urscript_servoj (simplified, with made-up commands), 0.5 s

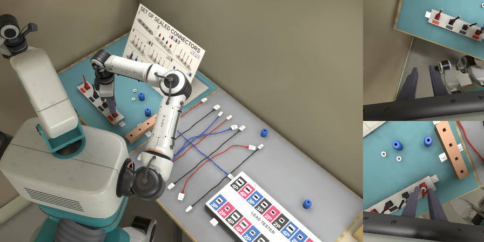R joints 110 4 -102 86 -69 81 -32, 424 42 74, 0 0 -100, -94 -34 1, 24. L joints 113 65 -79 110 111 -115 46, 372 315 208, 0 0 -100, -10 -100 0, 31. Torso joints 249. Base. Camera -412 -464 1278, 57 15 -81, 26 -97 0
right: servoj([1.9132, 0.0713, -1.7866, 1.4951, -1.2083, 1.4222, -0.5618])
right: rq_move(207)
left: servoj([1.9671, 1.1270, -1.3862, 1.9216, 1.9415, -2.0070, 0.7952])
left: rq_move(193)
set_torso([0.249])
set_base([0.000, 0.000, 0.0000])

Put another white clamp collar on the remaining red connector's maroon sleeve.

right: servoj([2.0123, 0.2256, -1.7172, 1.5867, -1.1403, 1.5279, -0.5994])
left: servoj([2.0302, 1.0521, -1.4947, 1.8877, 1.9509, -1.9396, 0.8173])
set_base([0.000, 0.000, 0.0001])
